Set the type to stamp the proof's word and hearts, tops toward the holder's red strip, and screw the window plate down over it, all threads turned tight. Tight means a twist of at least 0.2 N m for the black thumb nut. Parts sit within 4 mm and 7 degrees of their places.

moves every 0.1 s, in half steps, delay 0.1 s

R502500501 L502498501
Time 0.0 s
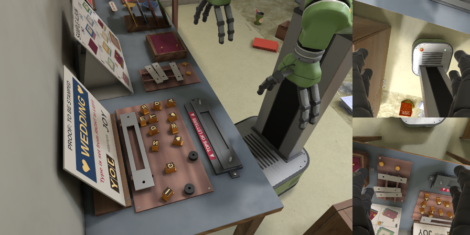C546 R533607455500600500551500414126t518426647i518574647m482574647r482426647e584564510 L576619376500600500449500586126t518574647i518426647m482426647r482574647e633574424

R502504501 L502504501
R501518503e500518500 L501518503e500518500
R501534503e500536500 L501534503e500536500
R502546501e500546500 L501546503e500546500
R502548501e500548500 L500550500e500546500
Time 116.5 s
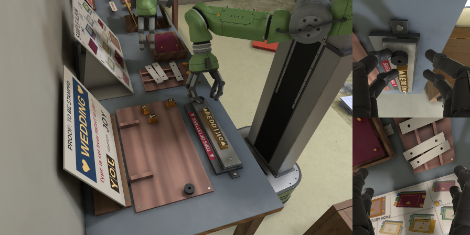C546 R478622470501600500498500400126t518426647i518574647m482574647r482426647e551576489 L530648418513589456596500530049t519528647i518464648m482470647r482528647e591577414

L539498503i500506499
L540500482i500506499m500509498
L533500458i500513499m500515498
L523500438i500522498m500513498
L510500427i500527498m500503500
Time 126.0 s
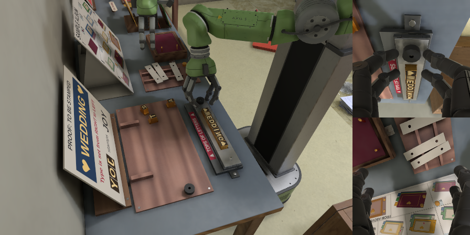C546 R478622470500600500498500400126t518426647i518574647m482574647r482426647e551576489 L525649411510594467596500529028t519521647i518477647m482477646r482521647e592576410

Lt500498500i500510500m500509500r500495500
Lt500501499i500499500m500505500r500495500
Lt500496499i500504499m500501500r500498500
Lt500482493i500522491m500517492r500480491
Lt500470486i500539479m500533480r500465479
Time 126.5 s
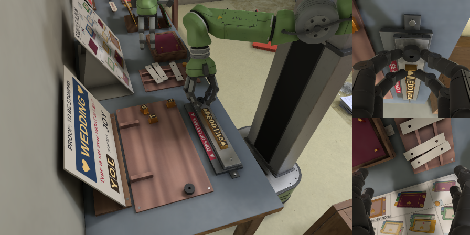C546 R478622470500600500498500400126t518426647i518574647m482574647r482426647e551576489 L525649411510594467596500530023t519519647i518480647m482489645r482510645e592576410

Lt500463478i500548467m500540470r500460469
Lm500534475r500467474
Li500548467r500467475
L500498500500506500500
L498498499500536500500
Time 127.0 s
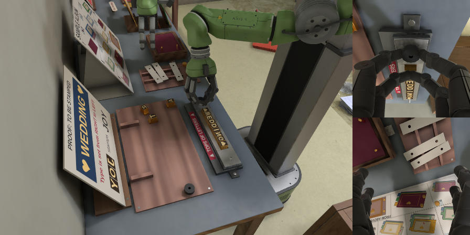C546 R478622470500600500498500400126t518426647i518574647m482574647r482426647e551576489 L526649411510594467596500528020t519517646i518481647m482494642r482504642e592576410

L496498499500568500500
L494498500500582500500
L493498502500584500500
L494498504500584500500
L494498504500580500500
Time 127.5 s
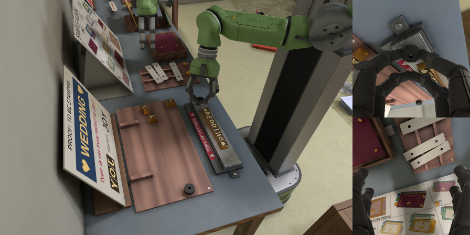C546 R478622470500600500498500400126t518426647i518574647m482574647r482426647e551576489 L523649411486594469591500458020t519517646i518481647m482494642r482504642e604581407

L497498503500552500500
hold
hold
hold
L501498503502526501500
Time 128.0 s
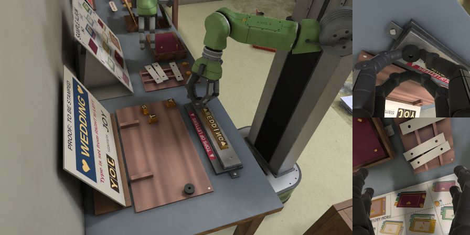C546 R478622470500600500498500400126t518426647i518574647m482574647r482426647e551576489 L522649412479594472579500439020t519517646i518481647m482494642r482504642e608582405

L499498504502552501500
L498498506500560500500
L500498506500560500500
L500498506500562500500
L500498506500558500500
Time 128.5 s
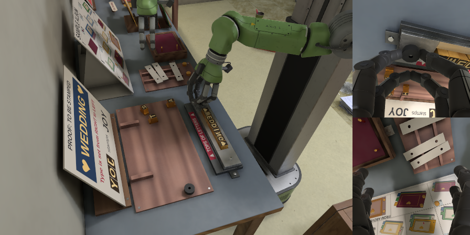C546 R478622470500600500498500400126t518426647i518574647m482574647r482426647e551576489 L521649413468594487538500407020t519517646i518481647m482494642r482504642e615583403

L502498505500536500500
L503498503
hold
hold
L502498505500538500500
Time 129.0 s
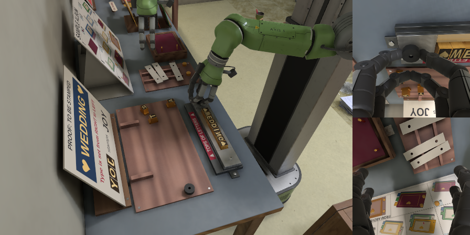C546 R478622469500600500498500400126t518426647i518574647m482574647r482426647e551576489 L521649414467594492523500403020t519517646i518481647m482494642r482504642e617583403

L503498510500574500500t499465480i501548467
L505498510500586500500
L506498508500582500500
L504498506500554500500
Li501548466
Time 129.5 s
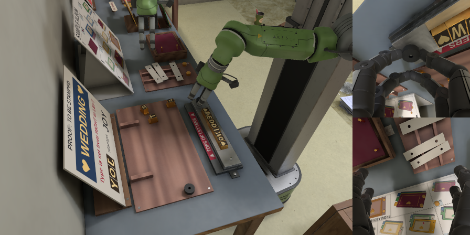C546 R478622470500600500498500400126t518426647i518574647m482574647r482426647e551576489 L521649416468594514460500408020t520517646i518481647m482494642r482504642e618585404

Li501549466
L504498501500502500500t498465480i501548466
Li502548466
L503498503500506500500i502548466
L503498503500524500500i502549466
L502498505500542500500i502548466
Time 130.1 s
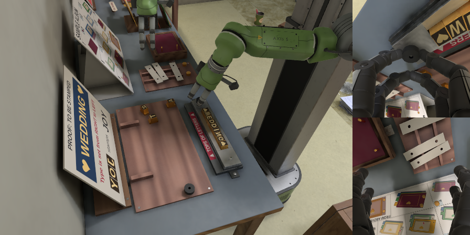C546 R478622469500600500498500400126t518426647i518574647m482574647r482426647e551576489 L521649416469594515455500411020t519517646i518481647m482494642r482504642e617585404

L502498507500552500500i502548467
L501498509500552500500i502547467
L499498508500534500500i502547467
Li502547467
Li502547467
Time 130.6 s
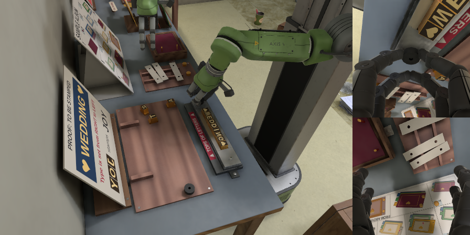C546 R478622469500600501498501400126t518426647i518574647m482574647r482426647e551576489 L522649416477594525427500432018t520516646i518482646m482494642r482504642e614585404

Li502547467
L499498508500508500500i502547467
L501498509500536500500i502547467
L502498511502562501500i503547467
L501498511502550501500i503547467
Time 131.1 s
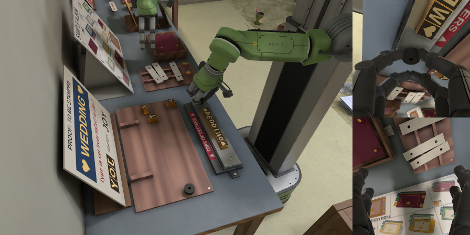C546 R479622469500600501498501400126t518426647i518574647m482574647r482426647e551576489 L523649417481594528416500445018t521516646i518482646m482494642r482504642e610586404

Lt497467481i503547467
Li503547466
Li503547466
Lt497474487i503538477m500526483r500474482
L498496512t499491497i501515495m500510496r500490496
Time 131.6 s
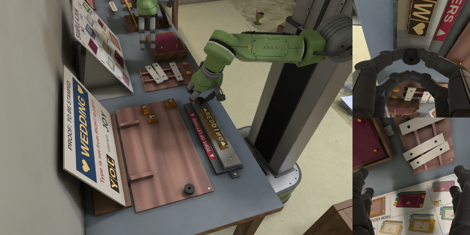C546 R479622469500600501498501400126t518426647i518574647m482574647r482426647e551576489 L523649417486594531409500458017t521515646i518482646m482494642r482504642e609586404

Lt500501500i500500501m500500501r500500501
Li500499500m500499500r500501500
Lt499500499i500499499m500499499r500501499
Lt499500499i500499499m500499499r500501499
L501498503t499504499i500495499m500493500r500507500
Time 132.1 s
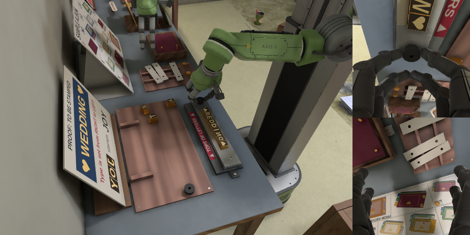C546 R478622470500600500498500400126t518426647i518574647m482574647r482426647e551576489 L523649418486594531409500459025t521520646i518479647m482491643r482506643e609586404

L502488501t498509500i500492500m500486503r500516503
L503478497t498509500i500494500m500486503r500517503
L502474488t498504501i500498500m500489503r500513503
L498474476t499499501m500494502
L493480451502498501500m500496501r500504501
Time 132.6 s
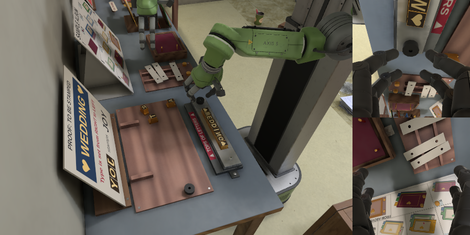C546 R478622470500600500498500400126t518426647i518574647m482574647r482426647e551576489 L523644416486594531409500459039t519528647i518473647m482476646r482524646e608584404

L491488427504496501500t500499500
L489494409503494503500
L486498398501494503500
L486500394501494503500
L486498394504494501500
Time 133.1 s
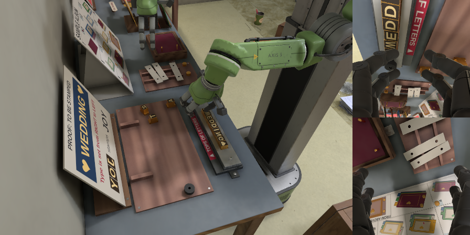C546 R478622470500600500498500400126t518426647i518574647m482574647r482426647e551576489 L519642391482592534411500455038t519527647i518473647m482474647r482526646e601584400

L486498394504494501500
L486498394501494503500
L486500394501492503500
L486500394501492503500
L486502394501494503500
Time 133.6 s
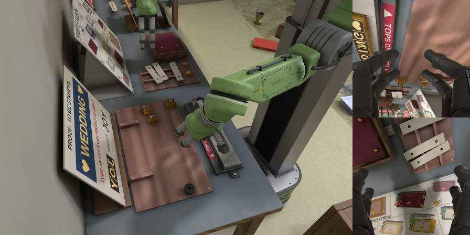C546 R478622470500600500498500400126t518426647i518574647m482574647r482426647e551576489 L515642362478590537414500449038t519527647i518473647m482474647r482526646e589582387

L487504396501494503500
L487508407501494503500
L489510420502494501500
L492510444
L494506468499498502500
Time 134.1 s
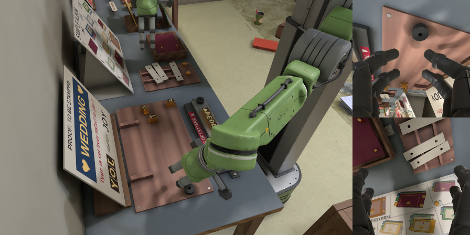C546 R478622469500600500498500400126t518426647i518574647m482574647r482426647e551576489 L512644338476589539416501446038t519527647i518473647m482474647r482526646e579578370

L500504487
L503500499
hold
hold
hold
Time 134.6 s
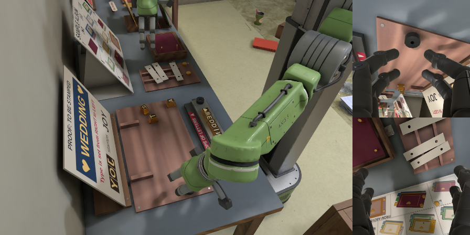C546 R478622470500600500498500400126t518426647i518574647m482574647r482426647e551576489 L511645337475589538416500445038t519527647i518473647m482474647r482526646e579578369

hold
L499500502
hold
hold
hold
L501516503
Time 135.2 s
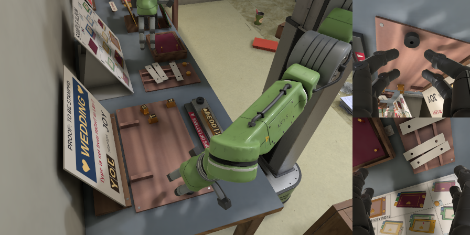C546 R478622469500600500498500400126t518426647i518574647m482574647r482426647e551576489 L511645337475589538416500445038t519527647i518473647m482474647r482526646e579578369

L501532503
L501536503
L502528501
L502516501
hold
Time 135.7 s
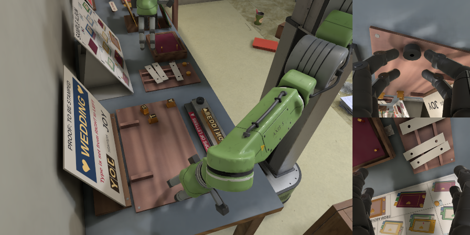C546 R478622469500600500498500400126t518426647i518574647m482574647r482426647e551576489 L511653337475589538416500446038t519527647i518473647m482474647r482526646e578581368

hold
hold
hold
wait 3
Lt500495500i500505500m500505500r500495500
hold
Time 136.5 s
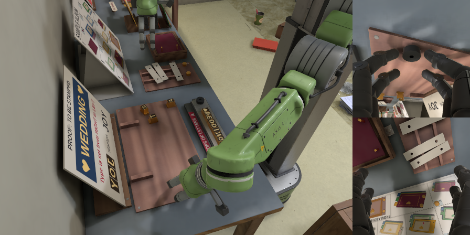C546 R478622469500600500498500400126t518426647i518574647m482574647r482426647e551576489 L511653337475589538416500445036t519526647i518474647m482474647r482525647e578581368

Lt500495500i500505500m500505500r500495500
Lt500495500i500505500m500505500r500495500
Lt500498500i500502500m500502500r500498500
Lt500490496i500515495m500514495r500486495
Lt500478489i500532484m500531484r500469484
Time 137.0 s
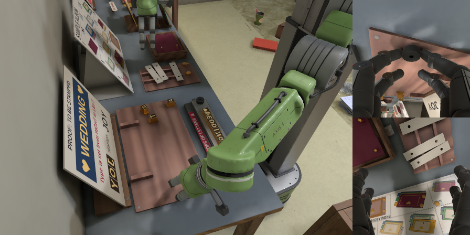C546 R478622469500600500498500400126t518426647i518574647m482574647r482426647e551576489 L511653337475589538416500445024t519520646i518480646m482483646r482517646e578581368

Lt500469483i500543473m500540474r500460474
L502492501t500472485i500540476m500526483r500474483
L502480501t500473487i500538479m500523487r500478487
L501468503t500475488i500536481m500521489r500480489
L501458503t500476489i500535482m500520490r500481490
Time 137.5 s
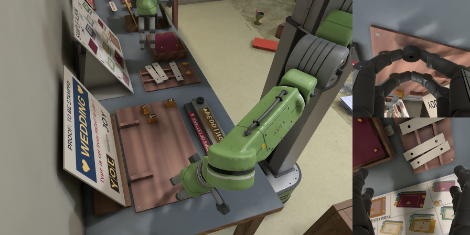C546 R478622469500600500498500400126t518426647i518574647m482574647r482426647e551576489 L511649336475589538416500445020t519518645i518482645m482495641r482505641e579580369

L503458503501496496500t500477490i500533484m500518490r500482491
L504464501504488493500t500478491i500531485m500516491r500483491
L503478503509472486500t500480491i500529486m500514492r500485492
L503490503512454477500t500482493i500527489m500512494r500487494
L506498502517438470500t500484493i500524490m500509495r500490495
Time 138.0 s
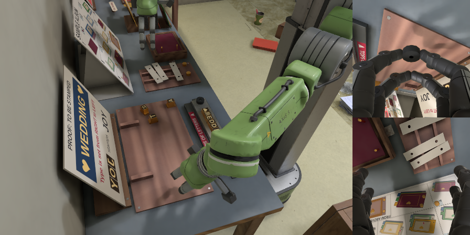C546 R478622469500600500498500400126t518426647i518574647m482574647r482426647e551576489 L512642337477589538430512430021t519518646i518482646m482495641r482506641e579576369

L508502501520426465500t500485494i500523491m500508496r500491496
L512502502520422460500t500486495i500521492m500506497r500493497
L514502503521420458500t500487495i500520492r500494497
L516504501519418458500i500519493m500505498r500495498e498490495
L519506500519418458500t500488495i500518493m500504498r500496498e501504498
